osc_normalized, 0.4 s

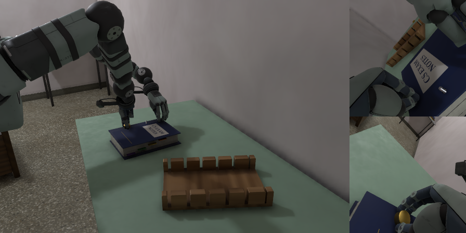R 450 90 58, 0 0 -100, 35 94 0, 14, tips 7 25 104, 21 48 104, 5 55 105, -8 35 48. L 582 73 56, 3 -22 -97, -8 97 -22, 0, tips 11 -40 102, 18 -42 105, 3 -41 104, -10 -42 102. Base. Camera 171 -893 488, 41 83 -37, 89 -46 -4

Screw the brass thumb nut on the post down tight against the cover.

[0.002, 0.001, 0.000, -0.010, 0.001, -0.417, 0.99, 0.006, 0.006, -0.006, -0.004, -0.008, -0.006, 0.005, -0.011, -0.012, -0.003, 0.006, -0.004, 0.000, 0.000, 0.000, 0.000, 0.000, 0.000, 1.00, 0.000, 0.000, 0.000, 0.000, 0.000, 0.000, 0.000, 0.000, 0.000, 0.000, 0.000, 0.000, 0.000, 0.000, 0.000]
